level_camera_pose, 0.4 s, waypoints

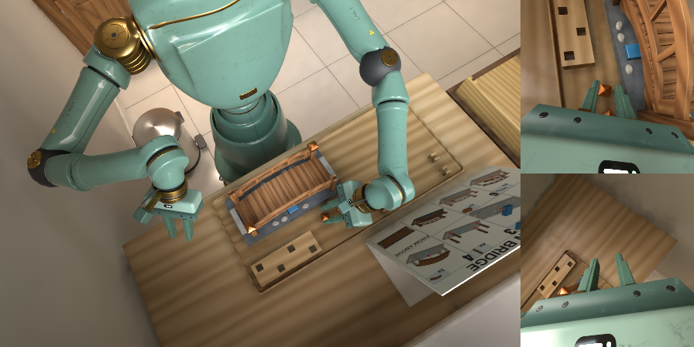R -261 718 112, -9 83 -55, -99 1 17, 30. L 88 876 180, -62 78 -9, -15 0 99, 28. Base. Camera 923, -10 94 33, 99 11 0
R435679278491583445401501517030 L522719295438578491485500599028 B500500500

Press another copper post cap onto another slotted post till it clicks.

L522724295438578490485500599028
